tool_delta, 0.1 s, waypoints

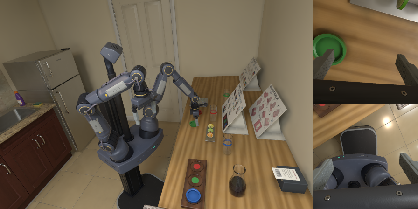R -119 486 776, 0 100 0, -65 0 -76, 110. L 216 896 1268, 7 100 -2, -11 -2 -99, 102. Base. Camera 991, -6 48 88, 99 13 0

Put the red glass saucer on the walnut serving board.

R500500500500500500500 L511393504502497492500
